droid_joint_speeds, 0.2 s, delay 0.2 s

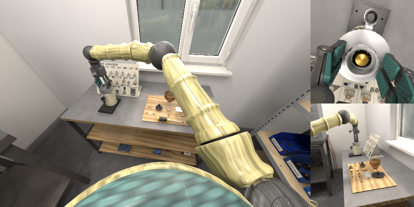R joints 106 -1 68 57 -64 -82 -100, 882 187 206, 0 -1 -100, 44 90 -1, 64. Torso joints 614. Camera 130 -21 666, 69 -18 -70, -26 -97 0

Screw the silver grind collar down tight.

[-0.05, 0.03, 0.13, 0.02, -0.13, -0.07, -1.07, 0.43, -0.001]
